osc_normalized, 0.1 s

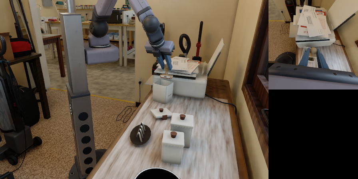R 313 -335 935, 53 28 -80, 51 -86 4, 30. Camera -254 -1158 1232, 39 83 -40, 91 -42 0

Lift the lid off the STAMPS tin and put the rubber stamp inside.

[-0.002, 0.036, -0.015, 0.040, -0.042, -0.005, 0.61]
